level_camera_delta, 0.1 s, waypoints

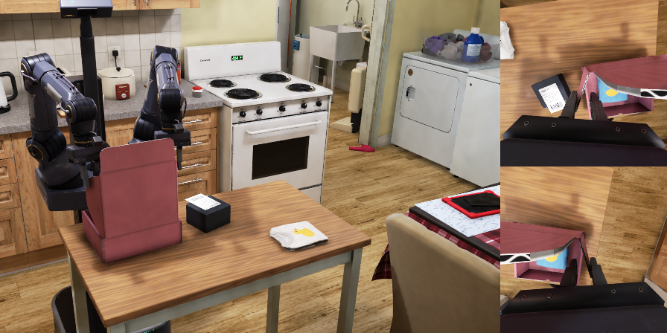R -460 685 1483, 8 99 -9, -72 -1 -69, 24. L -228 684 1622, 4 99 -12, -95 1 -31, 24. Base. Camera 943, 1 38 92, 100 -3 0

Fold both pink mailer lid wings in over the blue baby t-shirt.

R503500504501509499497 L495500499501491500499
